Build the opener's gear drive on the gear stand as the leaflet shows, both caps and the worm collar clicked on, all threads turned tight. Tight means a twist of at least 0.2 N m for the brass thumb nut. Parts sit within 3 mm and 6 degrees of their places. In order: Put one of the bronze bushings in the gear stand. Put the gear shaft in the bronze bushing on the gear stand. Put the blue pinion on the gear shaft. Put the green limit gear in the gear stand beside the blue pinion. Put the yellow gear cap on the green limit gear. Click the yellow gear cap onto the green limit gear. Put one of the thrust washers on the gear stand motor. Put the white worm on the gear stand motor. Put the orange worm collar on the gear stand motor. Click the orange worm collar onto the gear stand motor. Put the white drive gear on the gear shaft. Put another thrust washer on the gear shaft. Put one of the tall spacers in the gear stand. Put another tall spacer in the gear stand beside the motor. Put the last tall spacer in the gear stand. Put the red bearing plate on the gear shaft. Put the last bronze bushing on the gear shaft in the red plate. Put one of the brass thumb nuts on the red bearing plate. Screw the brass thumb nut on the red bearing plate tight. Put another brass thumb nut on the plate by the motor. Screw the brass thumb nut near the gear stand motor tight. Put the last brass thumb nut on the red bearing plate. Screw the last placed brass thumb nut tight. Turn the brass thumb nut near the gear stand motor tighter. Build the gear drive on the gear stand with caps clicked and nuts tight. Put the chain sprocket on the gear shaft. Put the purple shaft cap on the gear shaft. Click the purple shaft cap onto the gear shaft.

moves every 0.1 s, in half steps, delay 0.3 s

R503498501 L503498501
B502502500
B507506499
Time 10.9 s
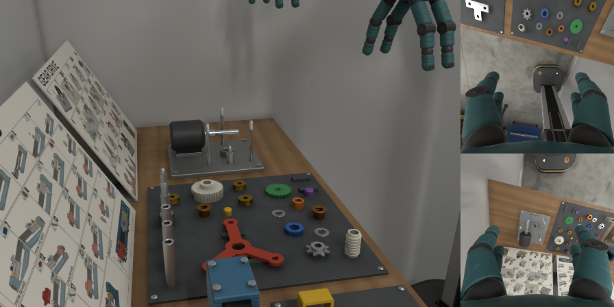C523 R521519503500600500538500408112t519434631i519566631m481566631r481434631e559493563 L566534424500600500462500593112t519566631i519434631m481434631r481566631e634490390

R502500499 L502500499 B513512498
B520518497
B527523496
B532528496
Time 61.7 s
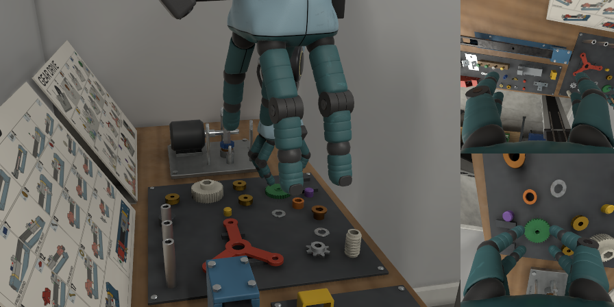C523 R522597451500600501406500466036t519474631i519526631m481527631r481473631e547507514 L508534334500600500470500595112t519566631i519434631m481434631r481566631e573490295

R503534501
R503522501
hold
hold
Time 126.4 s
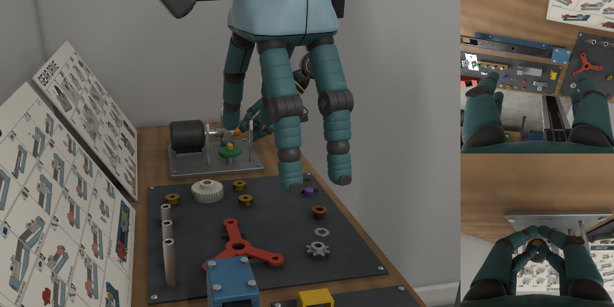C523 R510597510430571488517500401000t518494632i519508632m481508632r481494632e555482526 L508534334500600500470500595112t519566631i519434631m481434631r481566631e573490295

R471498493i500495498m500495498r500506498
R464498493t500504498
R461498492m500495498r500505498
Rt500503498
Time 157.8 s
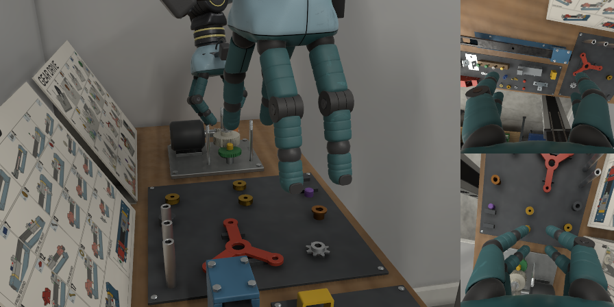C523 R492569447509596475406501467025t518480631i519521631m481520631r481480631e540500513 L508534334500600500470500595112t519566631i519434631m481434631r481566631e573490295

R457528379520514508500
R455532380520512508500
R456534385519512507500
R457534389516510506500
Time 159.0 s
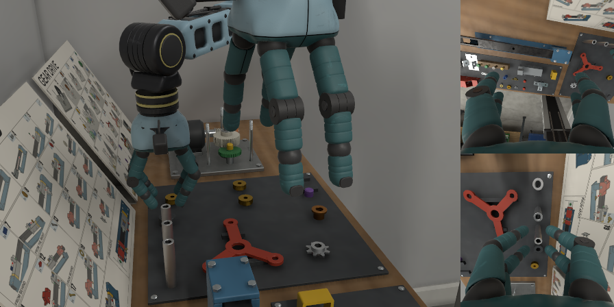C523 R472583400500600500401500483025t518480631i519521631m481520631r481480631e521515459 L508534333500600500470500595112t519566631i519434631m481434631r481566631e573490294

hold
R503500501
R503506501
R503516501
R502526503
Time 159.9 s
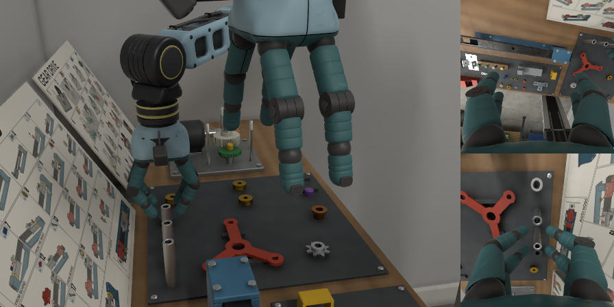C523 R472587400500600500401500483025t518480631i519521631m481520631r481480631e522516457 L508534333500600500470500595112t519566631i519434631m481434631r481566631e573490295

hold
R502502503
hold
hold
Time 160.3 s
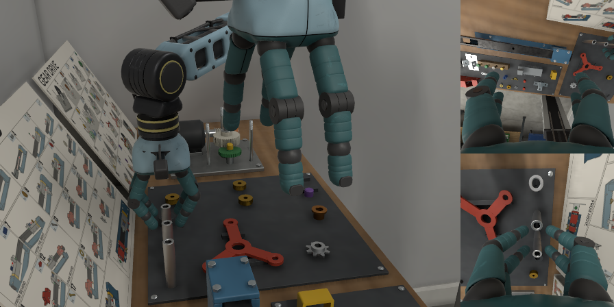C523 R472591400500600500401500483025t518480631i519521631m481520631r481480631e523517456 L508534333500600500470500595112t519566631i519434631m481434631r481566631e573490295

hold
hold
R502498503
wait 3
Rt500502500i500497500m500497501r500504500
Rr500503501
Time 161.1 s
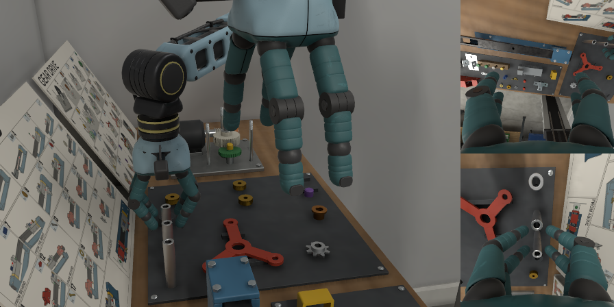C523 R472591401500600500401500483025t518480631i519521631m481520631r481480631e523517456 L508534333500600500470500595112t519566631i519434631m481434631r481566631e573490295

Ri500498500
Rm500497500r500503500
Rm500496500r500504500
Rm500496500r500505500
Rm500496500r500505500
Rm500495499r500505499
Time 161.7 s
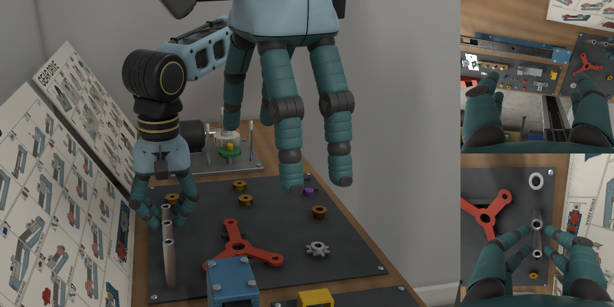C523 R472591401500600500401500483021t518482631i519518631m481517632r481483632e523517456 L508534333500600500470500595112t519566631i519434631m481434631r481566631e573490295

Rm500495499r500506498
Rm500495499
hold
hold
R502478503r500505499
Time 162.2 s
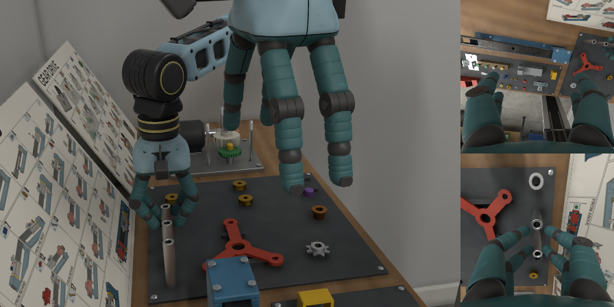C523 R472591401500600500401500483021t518482631i519518631m481515632r481486632e523517456 L508534333500600500470500595112t519566631i519434631m481434631r481566631e573490295

R504458507
R513440527
R524436554500502500500e495490578
R536436582500504500500
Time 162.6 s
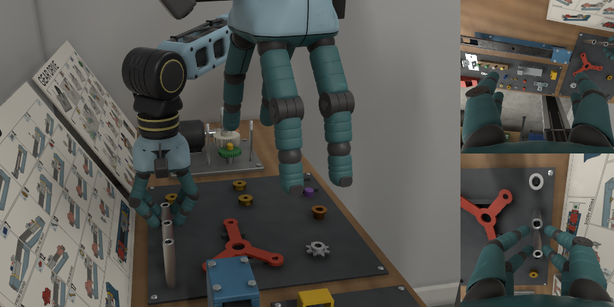C523 R472588401500600500401500483021t518482631i519518631m481515633r481486632e522517458 L508534333500600500470500595112t519566631i519434631m481434631r481566631e573490295

R545440602502506499500
R549444612501506497500
R552448617501508497500
R552452617501508497500
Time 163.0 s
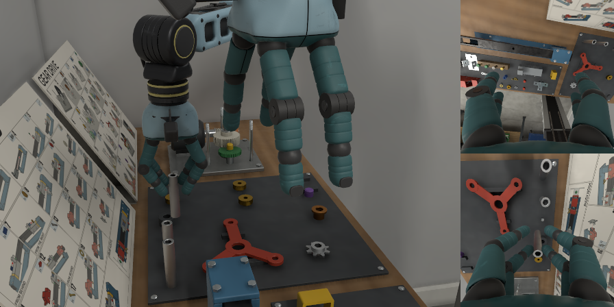C523 R477578412498600500401498485021t518482631i519518631m481515633r481486633e523516474 L508534333500600500470500595112t519566631i519434631m481434631r481566631e573490294

R553454618502508499500
R555460620502508496500
R555464620502508496500
R556468622502508496500
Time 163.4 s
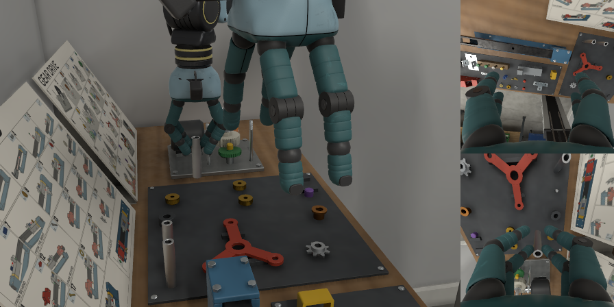C523 R486569431498600499401498490021t518482631i519518631m481515633r481486633e530511495 L508534333500600500470500595112t519566631i519434631m481434631r481566631e573490295

R556472622502508499500
R557478623502508499500
R556482622501508497500
R555484620501506497500
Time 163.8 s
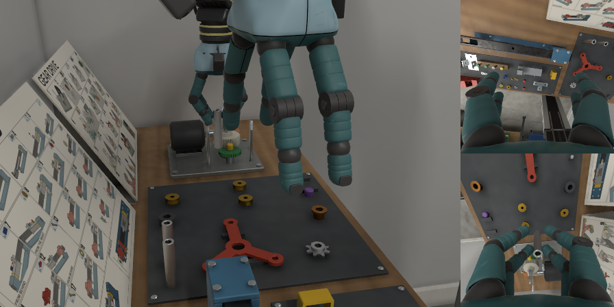C523 R496563453499600500400499495021t518482631i519518631m481515633r481486633e540500513 L508534334500600500470500595112t519566631i519434631m481434631r481566631e573490295

R552488617501506497500
R547492606502506499500
R541496588
R530502562500504500500e528440503
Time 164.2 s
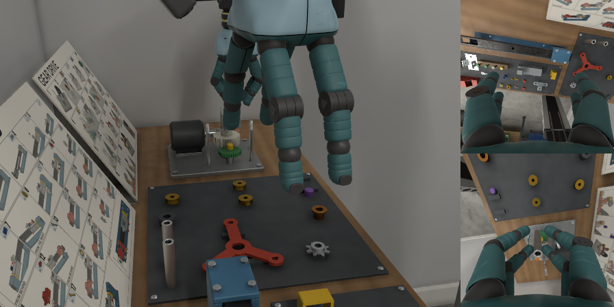C523 R504562471499600500400499498021t518482631i519518631m481515633r481486633e551477524 L508534334500600500470500595112t519566631i519434631m481434631r481566631e573490295

R520510540
hold
R506506508
R504502502502500499500
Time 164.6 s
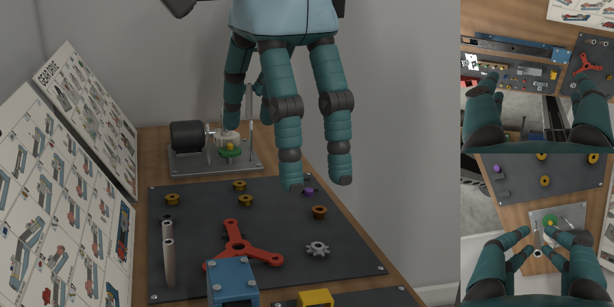C523 R509562483499600500400499500021t518482631i519518631m481515633r481486633e556463525 L508534334500600500470500595112t519566631i519434631m481434631r481566631e573490295

hold
hold
hold
hold
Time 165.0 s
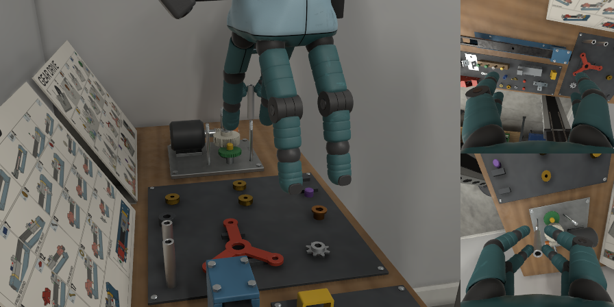C523 R509563484500600500400500501021t518482631i519518631m481515633r481486633e556463525 L508534334500600500470500595112t519566631i519434631m481434631r481566631e573490295

hold
R502498496
hold
hold
hold
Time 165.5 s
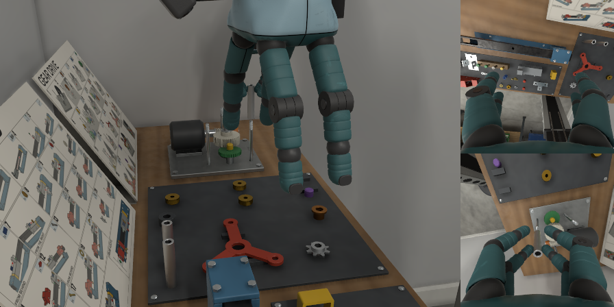C523 R509563484500600500400500501021t518482631i519518631m481515633r481486633e556463525 L508534334500600500470500595112t519566631i519434631m481434631r481566631e573490295

hold
R504508499
R503516498
R503524498
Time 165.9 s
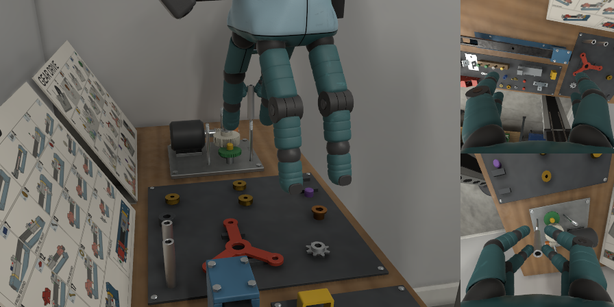C523 R509563484500600500400500501021t518482631i519518631m481515633r481486633e556463525 L508534334500600500470500595112t519566631i519434631m481434631r481566631e573490295

R503530498
R502544499
R502558499
R502572499
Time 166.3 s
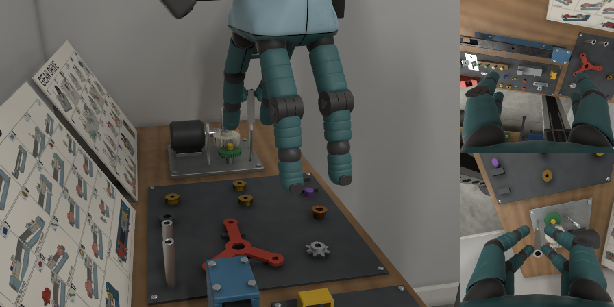C523 R510567484500600500400500500021t518482631i519518631m481515633r481486633e555466525 L508534334500600500470500595112t519566631i519434631m481434631r481566631e573490295

R503580501
R504578499
R504568499
R503552498
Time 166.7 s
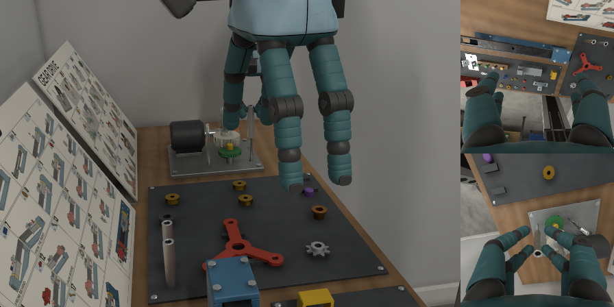C523 R509578484500600500400500501021t518482631i519518631m481515633r481486633e552475525 L508534334500600500470500595112t519566631i519434631m481434631r481566631e573490295

R503536501
R502520499
hold
hold
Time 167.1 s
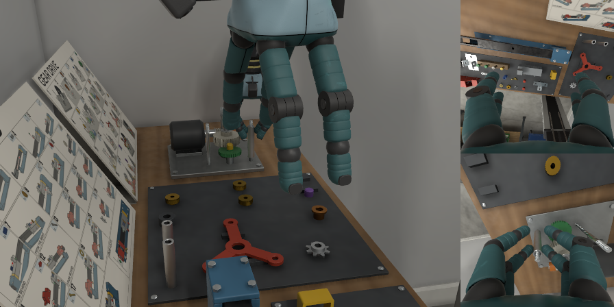C523 R510588484500600500400500501021t518482631i519518631m481515633r481486633e551483524 L508534334500600500470500595112t519566631i519434631m481434631r481566631e573490295

hold
Rm500496499r500504499
Rm500499500r500501500
Rt500499500i500501500m500501500r500499500
Rt500496500i500504500m500503500r500497500
Rt500497500i500503500m500504500r500496500
Ri500501500
Rt500501500i500499500m500505499r500494499
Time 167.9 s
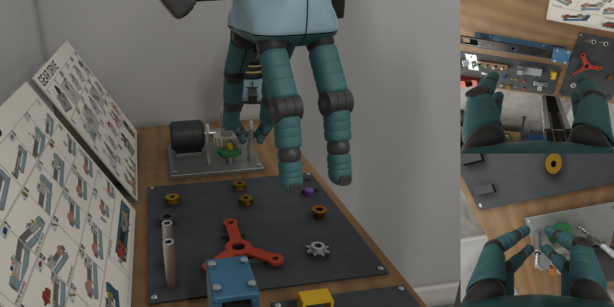C523 R509589484500600500400500500021t518481631i519519631m481516633r481485633e551484524 L508534334500600500470500595112t519566631i519434631m481434631r481566631e573490295

Rm500503499r500496499
Rm500502498r500498498
Rm500500499
hold
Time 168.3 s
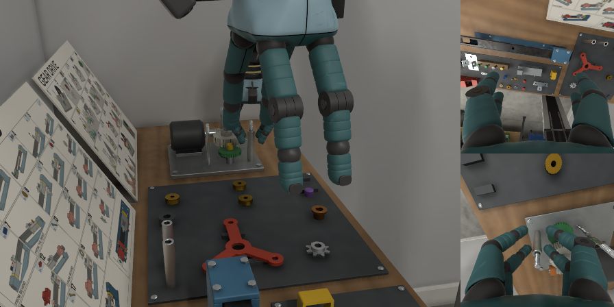C523 R509589484500600500400500500025t518479631i519520631m481520633r481481633e551484524 L508534334500600500470500595112t519566631i519434631m481434631r481566631e573490295

hold
R499484488
R493472476m500499500
R480468446
R470476416
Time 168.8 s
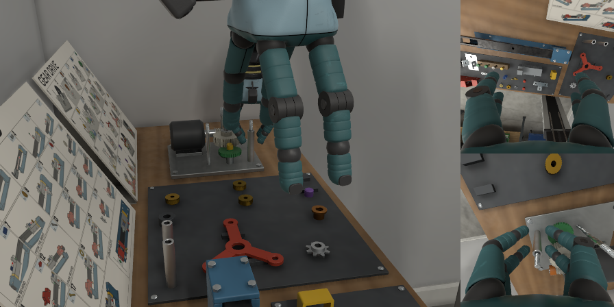C523 R509589483500600500400500501024t518480631i519520631m481521631r481480631e551483524 L508534334500600500470500595112t519566631i519434631m481434631r481566631e573490295

R460484392
R455488376
R451488371
R452490368
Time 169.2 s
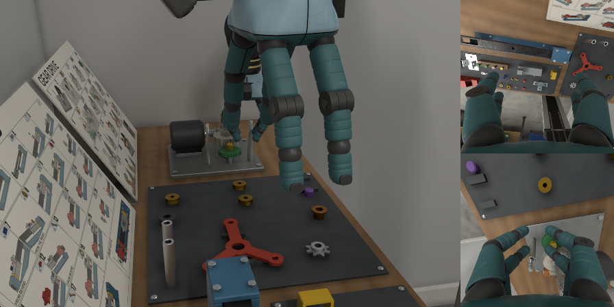C523 R505585472500600500400500500024t518480631i519520631m481520631r481480631e548490521 L508534334500600500470500595112t519566631i519434631m481434631r481566631e573490295

R452490368
R453492366
R451492367
R451492367
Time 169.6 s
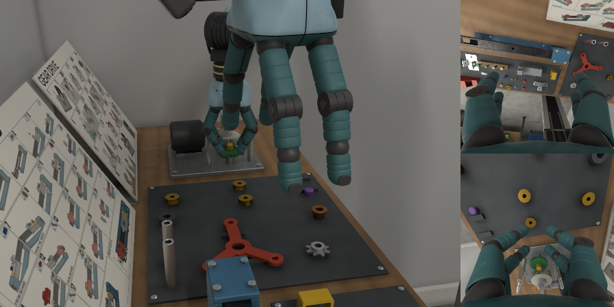C523 R496584450500600500400500501024t518480631i519520631m481520631r481480631e540507509 L508534334500600500470500595112t519566631i519434631m481434631r481566631e573490295

R452490368e445532380
R452490368e448518376
R453492370
R454494374
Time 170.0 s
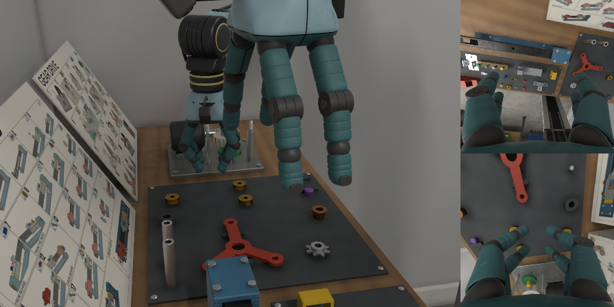C523 R487583428501600501400501501024t518480631i519520631m481520631r481480631e530516490 L508534334500600500470500595112t519566631i519434631m481434631r481566631e573490295

R459496385
R466498403
R476504432
R485512460
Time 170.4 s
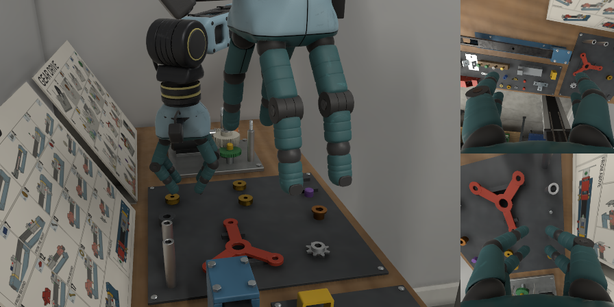C523 R478582407501600501400501501024t518480631i519520631m481520631r481480631e523517468 L508534333500600500470500595112t519566631i519434631m481434631r481566631e573490295

R492512481
hold
hold
R501500502498500501500
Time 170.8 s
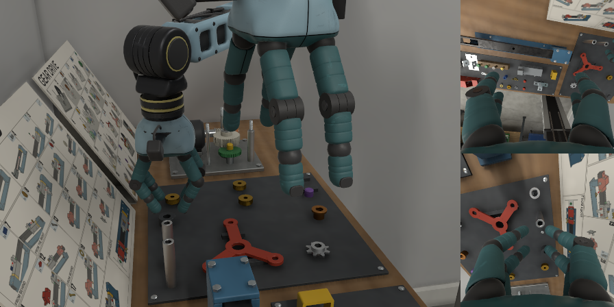C523 R475583397500600501400500501024t518480631i519520631m481520631r481480631e522516457 L508534333500600500470500595112t519566631i519434631m481434631r481566631e573490295

hold
hold
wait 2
R501500504
hold
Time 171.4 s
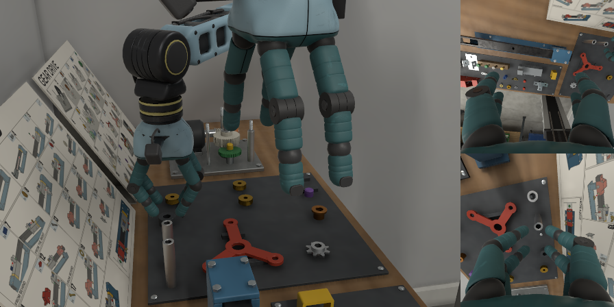C523 R474583397500600500400500500024t518480631i519520631m481520631r481480631e522516457 L508534333500600500470500595112t519566631i519434631m481434631r481566631e573490295

hold
R502498503
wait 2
R502510503
R501520504
R501530504
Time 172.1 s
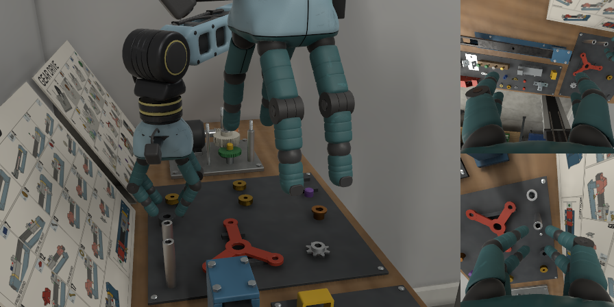C523 R474583397500600500400500500024t518480631i519520631m481520631r481480631e522516457 L508534333500600500470500595112t519566631i519434631m481434631r481566631e573490295

R499532503
R499530503
R501522502
R503512501
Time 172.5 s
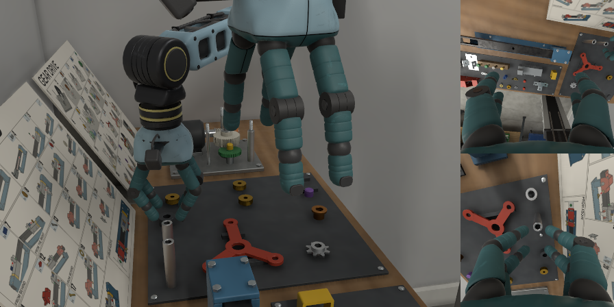C523 R474587398500600500400500500024t518480631i519520631m481520631r481480631e522517455 L508534333500600500470500595112t519566631i519434631m481434631r481566631e573490295

hold
hold
hold
Rt500505500i500497501m500498500r500502500
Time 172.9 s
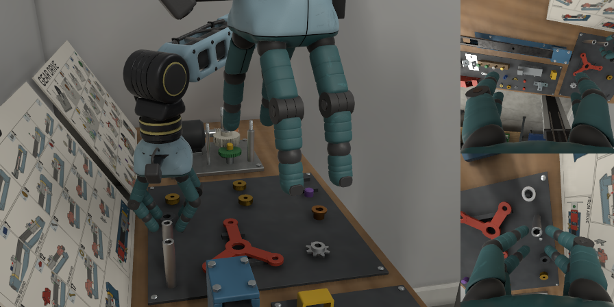C523 R474591398500600500400500500024t518480631i519520631m481520631r481480631e523517454 L508534333500600500470500595112t519566631i519434631m481434631r481566631e573490295

hold
hold
Ri500497500
Ri500496500
Ri500496500
